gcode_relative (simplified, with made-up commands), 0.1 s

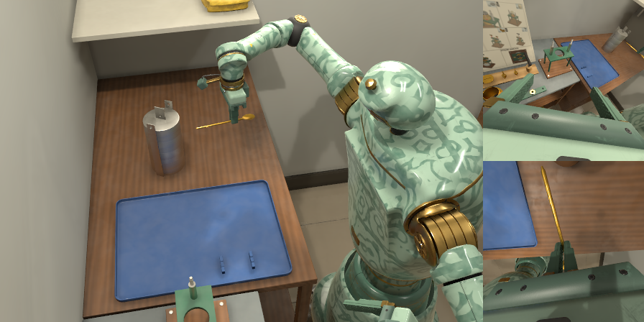R 431 -364 176, 0 1 -100, 11 -99 -1, 5. L 390 403 305, 62 -56 -55, -62 -78 8, 110. Base. Camera 623 749 1112, -13 -70 -70, -98 20 -2

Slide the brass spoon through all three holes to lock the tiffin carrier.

T1 G91 G1 X3.5 Y-14.5 Z3.2 A-0.1 B-0.2 C4.0 S0.4
